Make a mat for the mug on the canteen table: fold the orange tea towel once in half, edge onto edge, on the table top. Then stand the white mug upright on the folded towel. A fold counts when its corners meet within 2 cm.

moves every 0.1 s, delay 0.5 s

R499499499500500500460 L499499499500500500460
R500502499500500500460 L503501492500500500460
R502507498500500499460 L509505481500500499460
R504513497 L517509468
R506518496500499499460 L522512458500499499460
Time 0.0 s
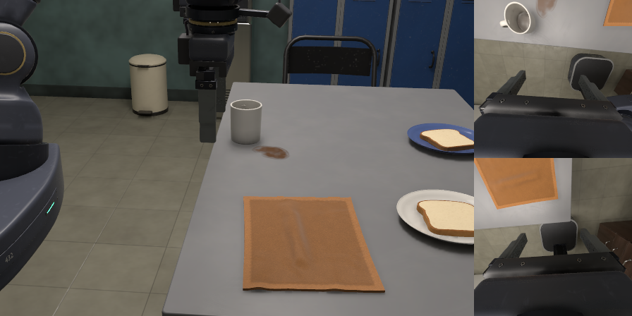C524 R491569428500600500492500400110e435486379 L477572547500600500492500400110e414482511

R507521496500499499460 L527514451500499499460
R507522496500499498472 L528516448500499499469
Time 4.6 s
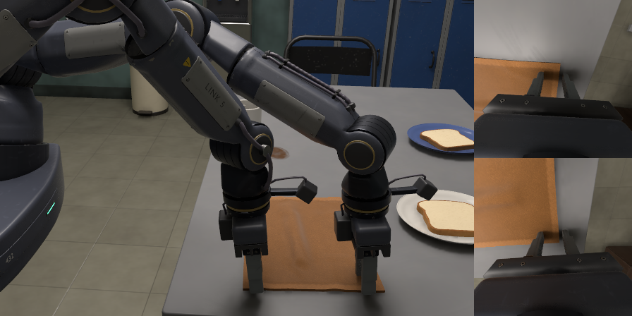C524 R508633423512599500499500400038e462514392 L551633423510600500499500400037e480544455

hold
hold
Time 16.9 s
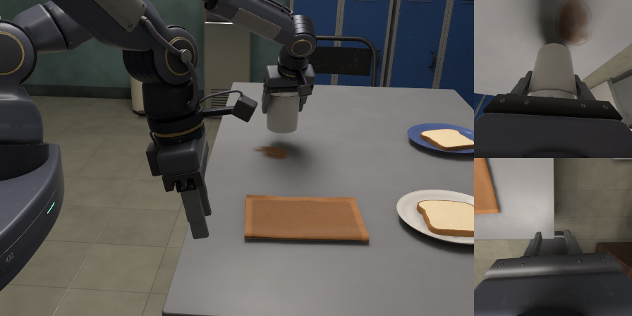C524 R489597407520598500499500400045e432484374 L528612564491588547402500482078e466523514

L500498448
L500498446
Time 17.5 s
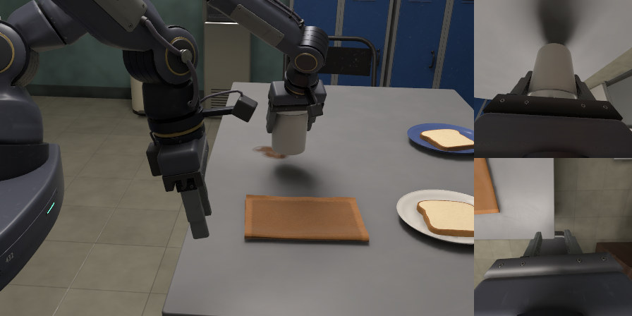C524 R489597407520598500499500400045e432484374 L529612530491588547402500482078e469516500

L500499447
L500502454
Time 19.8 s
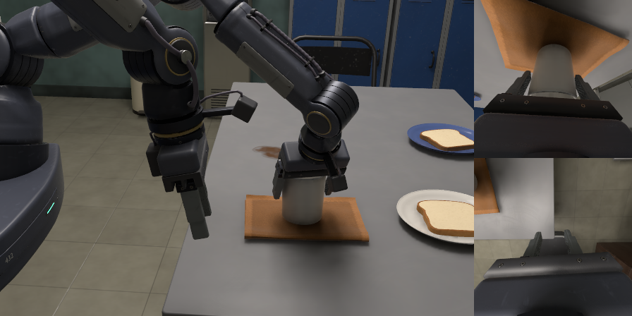C524 R489597407520598500499500400045e432484374 L531622477491588547402500482103e477524473

L500481493
L500471491
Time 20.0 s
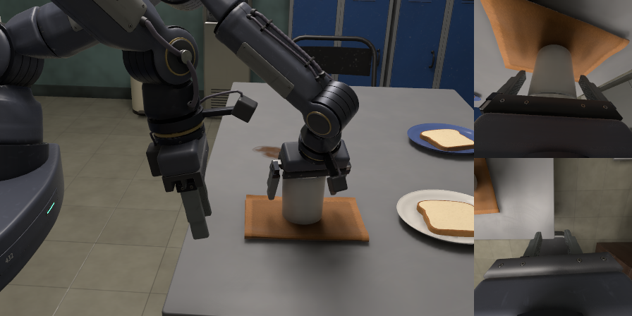C524 R489597407520598500499500400045e432484374 L531622477491588547402500482110e477524473

L501464490
L501458491
L500457492
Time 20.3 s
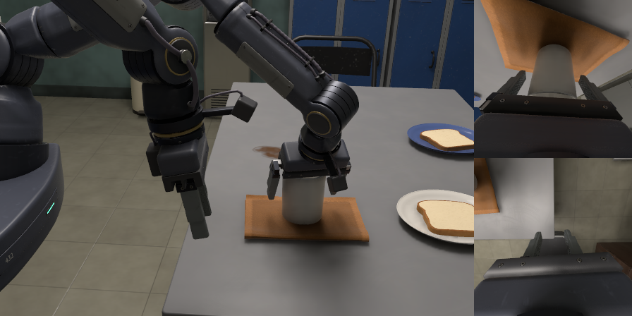C524 R489597407520598500499500400045e432484374 L531621476491588547402500482110e476524473

L500461494e493488502
L500466495
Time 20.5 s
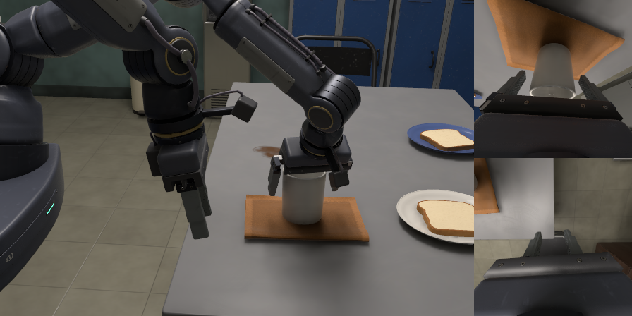C524 R489597407520598500499500400045e432484374 L531616475491588547402500482110e475521472

L500473497
L499481497
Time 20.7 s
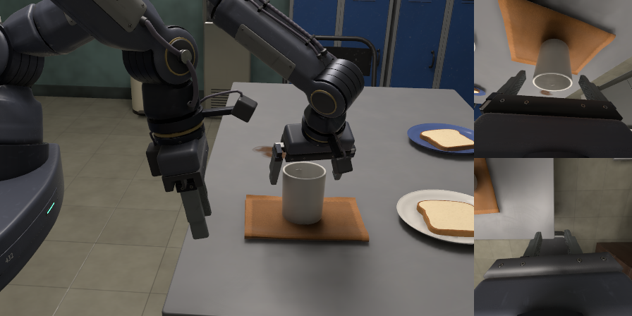C524 R489597407520598500499500400045e432484374 L532608473491588547402500482110e473517472

L499490499
hold
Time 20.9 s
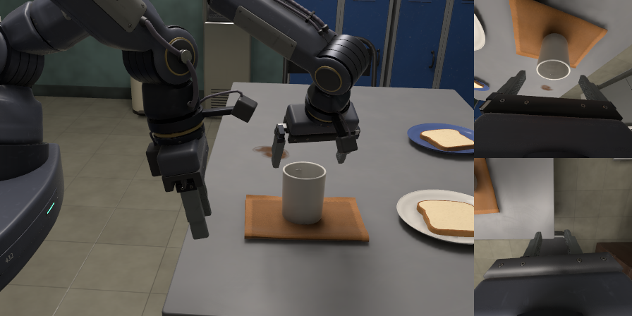C524 R489597407520598500499500400045e432484374 L532599471491588547402500482110e471514472

hold
hold
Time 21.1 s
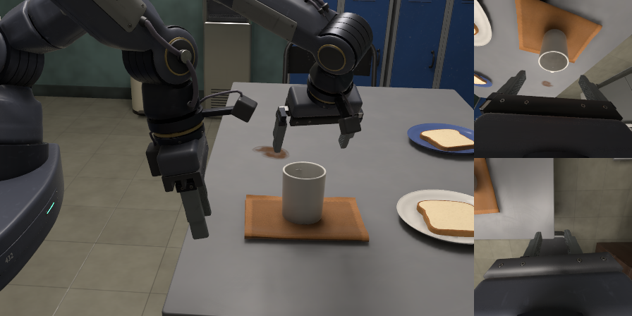C524 R489597407520598500499500400045e432484374 L532592470491588547402500482110e470512472

hold
hold
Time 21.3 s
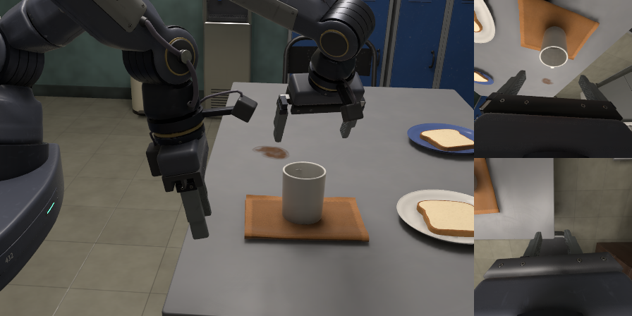C524 R489597407520598500499500400045e432484374 L532589469491588547402500482110e469511472

hold
hold
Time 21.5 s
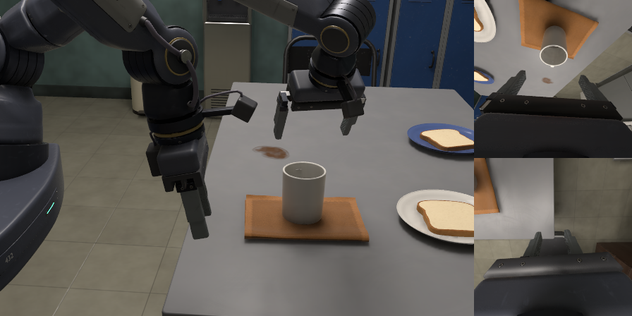C524 R489597407520598500499500400045e432484374 L532588470491588547402500482110e469511472

hold
hold
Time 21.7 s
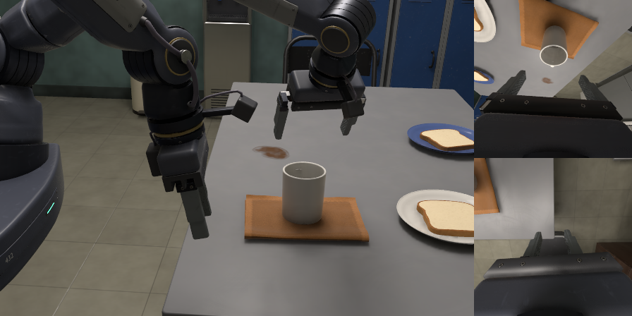C524 R489597407520598500499500400045e432484374 L532589470491588547402500482110e469511472

hold
hold
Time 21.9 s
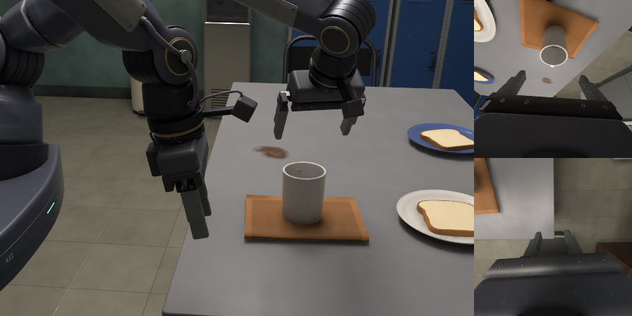C524 R489597407520598500499500400045e432484374 L532589470491588547402500482110e469511472

hold
hold
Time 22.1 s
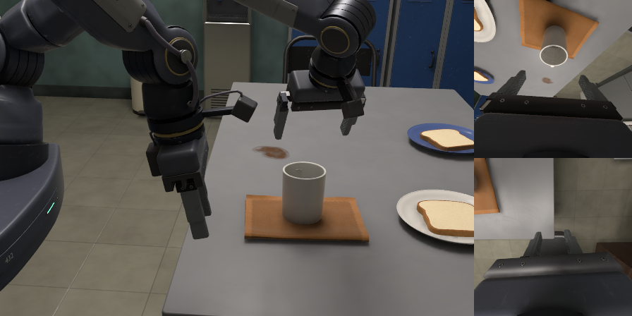C524 R489597407520598500499500400045e432484374 L532589470491588547402500482110e469511472

done
